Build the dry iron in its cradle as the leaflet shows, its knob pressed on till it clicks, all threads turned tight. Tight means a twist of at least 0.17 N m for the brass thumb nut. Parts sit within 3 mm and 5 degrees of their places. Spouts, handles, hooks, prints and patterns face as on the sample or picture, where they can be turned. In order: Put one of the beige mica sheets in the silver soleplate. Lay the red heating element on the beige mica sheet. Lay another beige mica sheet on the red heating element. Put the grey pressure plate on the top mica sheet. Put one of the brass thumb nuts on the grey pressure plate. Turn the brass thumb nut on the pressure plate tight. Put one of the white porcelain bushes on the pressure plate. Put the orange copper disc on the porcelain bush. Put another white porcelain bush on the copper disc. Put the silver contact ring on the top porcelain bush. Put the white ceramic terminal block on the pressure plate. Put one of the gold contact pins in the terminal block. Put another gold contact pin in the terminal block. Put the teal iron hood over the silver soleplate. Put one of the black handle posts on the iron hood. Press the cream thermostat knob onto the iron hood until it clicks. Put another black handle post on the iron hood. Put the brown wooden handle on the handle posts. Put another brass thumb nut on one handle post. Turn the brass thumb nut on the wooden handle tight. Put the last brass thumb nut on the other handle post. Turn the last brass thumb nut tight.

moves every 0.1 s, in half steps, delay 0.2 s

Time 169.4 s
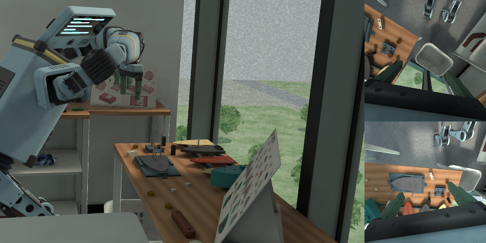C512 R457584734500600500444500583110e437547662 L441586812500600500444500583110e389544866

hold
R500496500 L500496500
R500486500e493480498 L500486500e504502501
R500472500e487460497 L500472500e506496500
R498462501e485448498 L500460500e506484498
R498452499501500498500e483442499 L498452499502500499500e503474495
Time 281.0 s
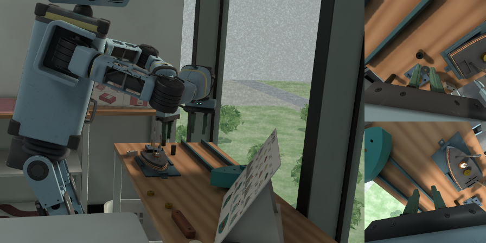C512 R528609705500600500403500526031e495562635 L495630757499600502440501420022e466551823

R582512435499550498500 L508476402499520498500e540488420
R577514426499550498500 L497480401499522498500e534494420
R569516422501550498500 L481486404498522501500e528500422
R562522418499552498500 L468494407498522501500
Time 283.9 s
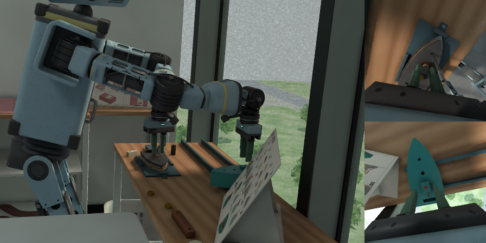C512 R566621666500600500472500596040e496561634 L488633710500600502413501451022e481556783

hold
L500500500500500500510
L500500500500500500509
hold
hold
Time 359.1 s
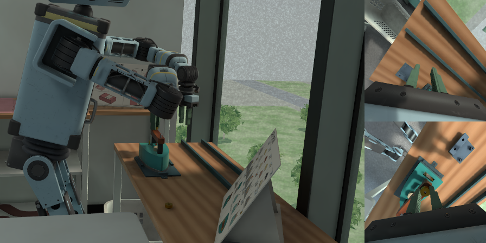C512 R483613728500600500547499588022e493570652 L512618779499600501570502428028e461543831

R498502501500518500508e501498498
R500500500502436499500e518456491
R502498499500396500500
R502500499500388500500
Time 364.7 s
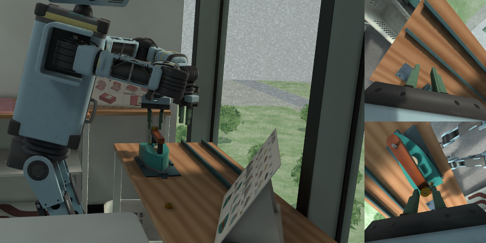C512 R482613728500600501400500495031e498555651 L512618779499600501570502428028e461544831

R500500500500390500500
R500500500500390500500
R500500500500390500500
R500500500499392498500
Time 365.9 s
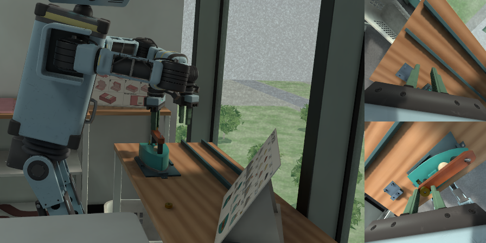C512 R482613728500600501471501404024e499550652 L512618779499600501570502428028e461543831

R500502500501610502500
R500502500501610502500
R500502500500610500500
R500502500500610500500e498516499
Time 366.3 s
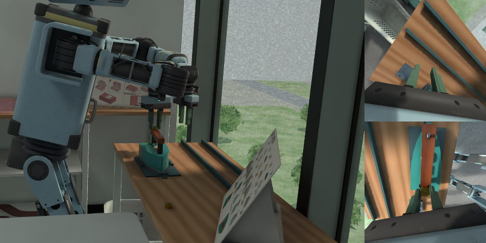C512 R482613728500600501410500457023e499553651 L512618779499600501570502428028e461543831

R500502500500610500500
R500502500500610500500
R500502500502610499500
R500500500500490500500
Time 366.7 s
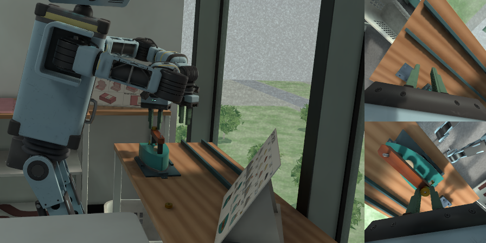C512 R482613728500600500407500537023e498557651 L512618779499600501570502429028e461544831

hold
hold
hold
hold
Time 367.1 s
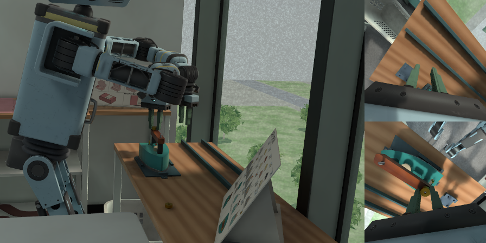C512 R482613728500600500410500543023e497559651 L512618779499600501570501429028e461544831

R500500500500542500500
R500500500500578500500
R500500500500560500500
hold
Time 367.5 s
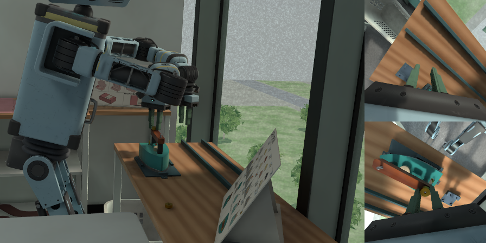C512 R482613728500600500420500560024e497560651 L512618779499600501570502429028e461544831

hold
hold
R500500500500546500500e500504500
R500500500500584500500
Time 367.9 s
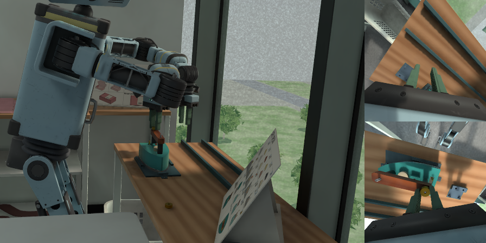C512 R482613728500600500432500573023e497562651 L512618779499600501570502429028e461544831

R500500500500562500500
hold
hold
hold
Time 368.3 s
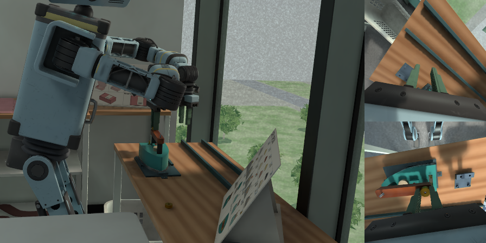C512 R482613728500600500465500594022e496563652 L512618779499600501570501429028e461544832

R502500501502504499510
hold
R500500500
hold
hold
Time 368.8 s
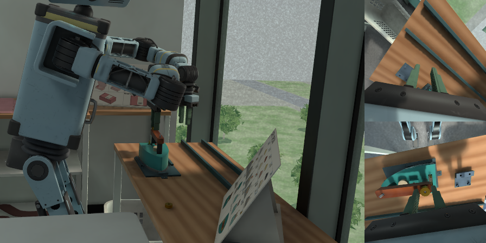C512 R483613728500600501467500594032e496564651 L512618779499600501570502429028e461544832

hold
R500472500
R501448496500496500500
R504452478499484498500
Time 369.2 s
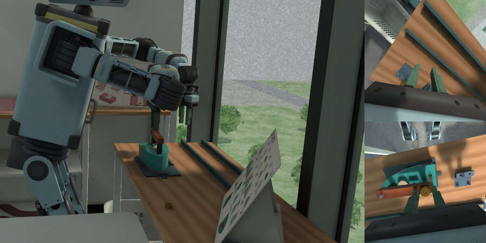C512 R482612728500600500467500594032e496564651 L512618779499600501570502429028e461544832

R507476452498470501500
R512490426498464501500
R516498408500464500500
R515502400500464500500e485486394
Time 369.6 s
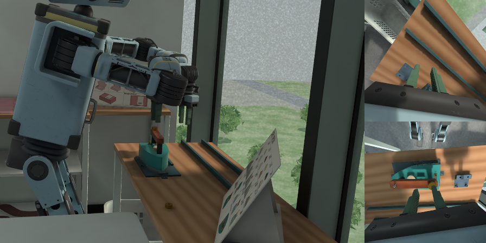C512 R484604721500600500453500588032e498559647 L512618779499600501570501428028e461544832

R514506396498464501500e475484391
R516510396498466501500e467488391
R516512396500466500500e456490390
R516514396500466500500e449488394
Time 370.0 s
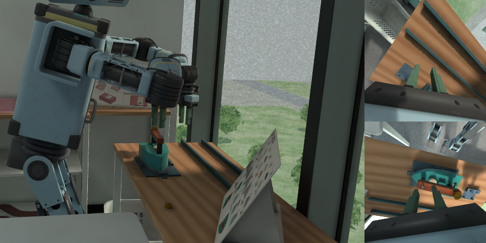C512 R487604698501600500431500572032e494556624 L512618779499600501570501428028e461543831

R518514395498468501500
R516518396499468502500
R517518398500468500506
R516520396500468500500
